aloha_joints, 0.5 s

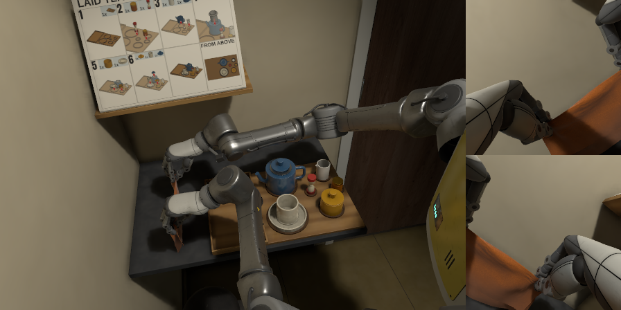R joints 42 41 -38 88 36 -40 23, 815 -215 1012, 37 16 -91, 83 38 40, 0, tips 17 44 134, 26 53 135, 6 54 136, -11 51 131. L joints 57 7 -64 77 -7 -94 90, 744 -44 1009, 38 14 -91, -85 -33 -41, 0, tips 17 -43 135, 26 -54 136, 8 -55 137, -11 -51 131. Torso joints 814. Base. Camera 368 418 1744, 26 -70 -67, -96 -25 -11
[1.000, 0.129, -1.112, 1.337, -0.125, -1.642, 1.574, 0.00, 0.017, -0.043, 0.135, 0.026, -0.054, 0.136, 0.008, -0.055, 0.137, -0.011, -0.051, 0.131, 0.728, 0.707, -0.666, 1.540, 0.631, -0.694, 0.403, 0.00, 0.017, 0.044, 0.134, 0.026, 0.053, 0.135, 0.006, 0.054, 0.136, -0.011, 0.051, 0.131, 0.814, 0.000, 0.000, 0.000]

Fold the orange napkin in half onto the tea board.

[0.999, 0.130, -1.112, 1.338, -0.125, -1.642, 1.574, 0.00, 0.024, -0.089, 0.108, 0.018, -0.029, 0.123, 0.005, -0.038, 0.127, -0.011, -0.052, 0.131, 0.728, 0.708, -0.666, 1.539, 0.632, -0.692, 0.401, 0.00, 0.023, 0.087, 0.109, 0.017, 0.028, 0.121, 0.005, 0.039, 0.128, -0.011, 0.052, 0.131, 0.814, 0.000, 0.000, 0.000]
